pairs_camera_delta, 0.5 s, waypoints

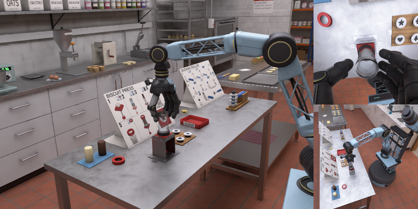R 28 46 1351, 3 95 31, 71 -24 66, 57, tips 0 -41 176, 30 38 178, 0 39 178, -30 38 178. Base. Camera 661, -3 -95 -30

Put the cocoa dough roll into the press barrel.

position x=+55 y=-51 z=-43 rotation rx=+0.5 ry=-4.2 rz=+2.5 grip=-9 thumb thumb_x=+0 thumb_y=+4 thumb_z=+0 index index_x=+0 index_y=-3 index_z=-1 middle middle_x=+0 middle_y=-3 middle_z=+0 ring ring_x=+0 ring_y=-3 ring_z=+0 | base forward=+0 left=+0 turn_left=+0.0
